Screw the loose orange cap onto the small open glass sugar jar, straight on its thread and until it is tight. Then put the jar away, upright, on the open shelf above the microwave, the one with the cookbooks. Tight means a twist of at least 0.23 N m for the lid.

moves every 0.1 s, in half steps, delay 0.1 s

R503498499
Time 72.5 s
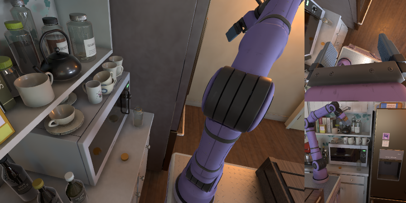C538 R591542422483578560593493536094e545544313

R498504499
R492514502500496500500
R481528506499492502500
R472542512499490502500
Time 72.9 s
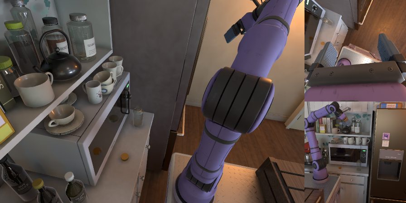C538 R588546422481578559592493538094e545544312

R457560517498486503500
R445576520499482504500
R437588525499480504500e499504487
R433594524499478504500e502502494
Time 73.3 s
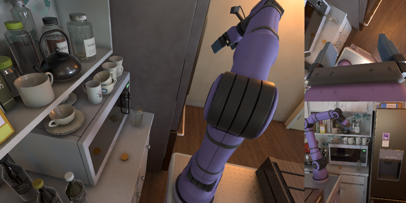C538 R575564428471578555586496551094e545545309

R431596526499476504500e510498500
R431594526499476504500e517496504
R431596526498478506500e521494512
R431598526500478507500e525490520
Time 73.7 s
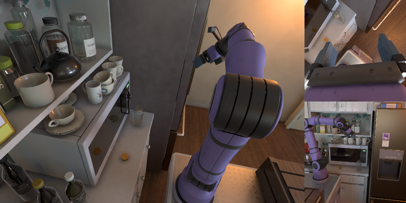C538 R561583433460577549577499564094e548544310

R433596527503478507500e530488528
R431596526503476507500e533488537
R431594526501478506500e534486550
R431594526503478507500e536486561
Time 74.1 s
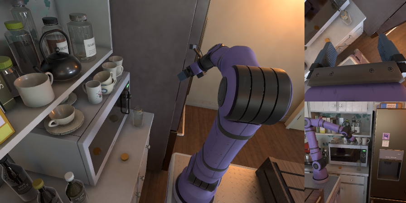C538 R546604439449575542565502576094e554542318

R431594526503478507500e535486573
R431594526503478507500
R433594527503478509500
R434594525503478509500
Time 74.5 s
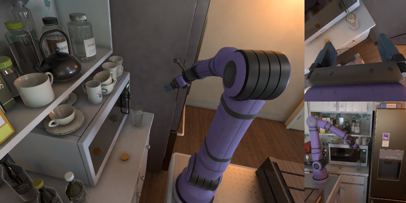C538 R529628445437570533550503587094e562539336

R433594527504478508500
R431594526506480509500
R431594526506480509500
R433594527506480509500e522532641
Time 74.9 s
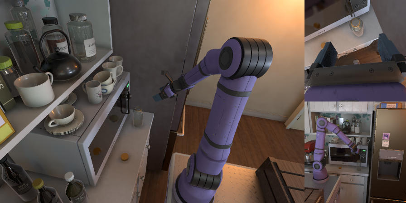C538 R515646450430566526537503593094e567541363

R436592526505480511500
R439588526505480511500
R444576522506482509500
R454562517507486507500
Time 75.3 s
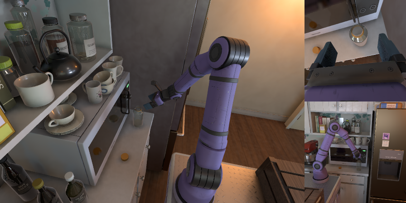C538 R501665456422560517523502597094e570552392

R468544512504492505500
R480528508502494504500
R491512503
hold
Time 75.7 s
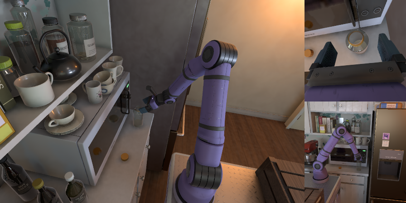C538 R496673458419557515518500598094e570558402

hold
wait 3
R503496495
hold
R502496497
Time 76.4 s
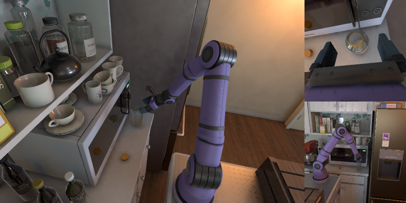C538 R496673458420558515518500598094e570557402

hold
hold
R498508499
R491520499
R483538500
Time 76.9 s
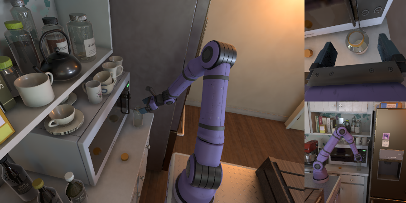C538 R494676458420558515518500598094e569559404

R477550501e497538554
R474552502
R479540502
R484526501
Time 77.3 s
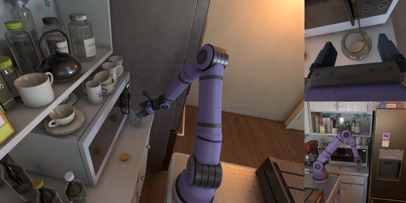C538 R490686459419557514518500598094e568566415

R493514500500500500460
R497504498500500500460
R499500497500500500460
hold
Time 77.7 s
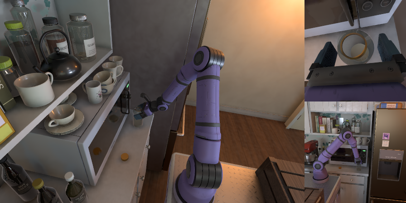C538 R488688459420558514518500598094e567568417

hold
hold
R502496497502500501460
R502496497502500501490
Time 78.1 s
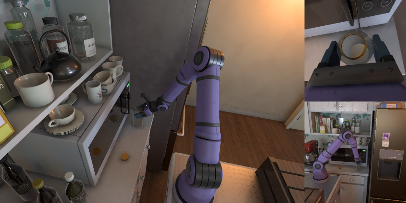C538 R488688459419557515518500598071e567568417

R501498498500500500490
R501498498500500500490
hold
hold
R502492494500498500500
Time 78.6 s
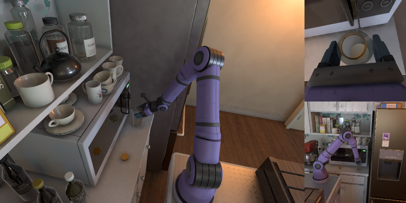C538 R488688459419557515518500598071e567568417

R505486486500492500500
R508480467502478501500
R513478446502464501500
R519482426500448500500
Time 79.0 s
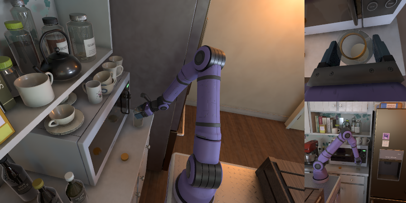C538 R489686454418557506507500600071e568566414

R526490413500438500500
R526500413500438500500
R524506422500444500500
R519510445500460500500
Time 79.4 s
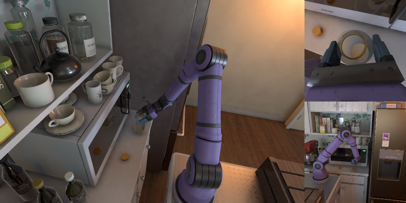C538 R494685437424558471464500593071e566566414

R511512466500476500500
R506510485
R502504494
R501500498
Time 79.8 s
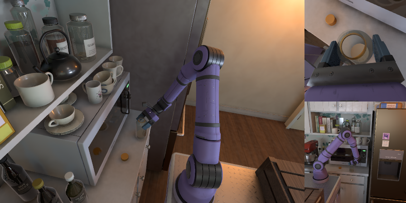C538 R496688431429558459451500587071e565567415

R501500498500500500523
hold
hold
hold
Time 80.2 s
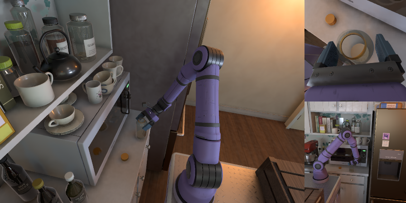C538 R496688431429558459451501587094e565567416

hold
hold
R502486497
R504472498
R507450500502500501500e509472465
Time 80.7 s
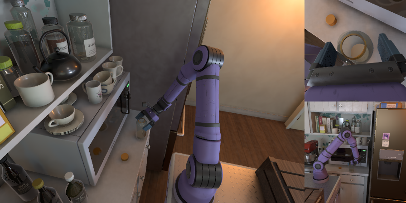C538 R496686431429558459451500587094e565566414

R507434500503498502500
R506426495512492501500
R500430486522484500500
R494450474535474502500
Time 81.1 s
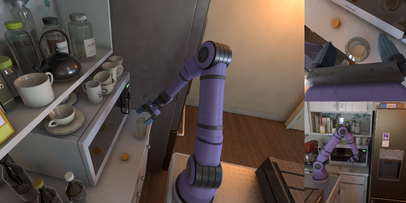C538 R497671430431561460445493584094e565556400

R488470465545466505500
R485488458552458502500
R485500455555452501500
R483508454553448500500
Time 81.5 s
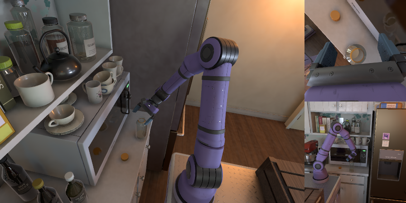C538 R493668422441573466424465555094e562550388

R482512456553444497500
R481516453551442496500e485490473
R483522454547442496500
R483526457543440493500
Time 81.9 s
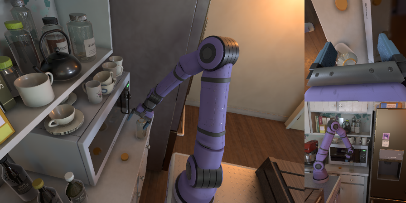C538 R489672413456586474411455503094e559547382

R482530456542438492500
R483536454538438490500
R483540454535436488500
R482544456532434488500
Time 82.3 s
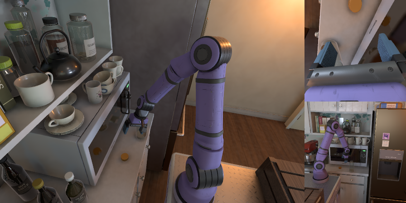C538 R485681404473595484420468449094e550548381

R485548455529434486500
R485552455526434484500
R485556458522434481500e421524506
R486552464519440484500e425526507
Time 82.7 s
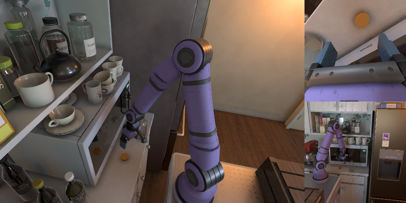C538 R481692394490599493453489412094e534552381

R488546468515448486500e426524495
R493534475511462488500e440520488
R497522483506476492500
R498510492503488495500
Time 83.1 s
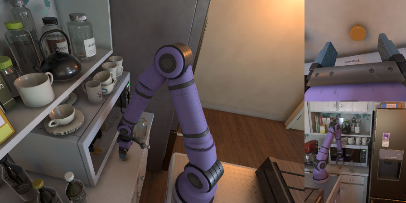C538 R479701389499600499480499402094e522556380

R501502496501496498500
hold
hold
R500508500500500500486
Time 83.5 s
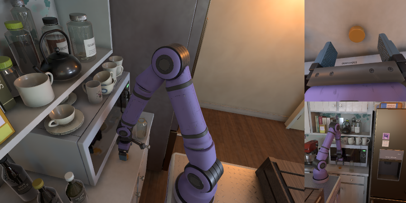C538 R479701389500600500482500402094e521556380

R498520499500500500480
R495534497
R493544495
R492546497
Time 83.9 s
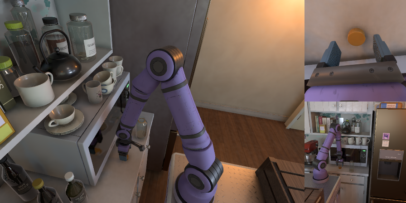C538 R477708389500600500482500402074e513561382

R497540498
R501526498
R501512498500500500460
R501504498500500500460
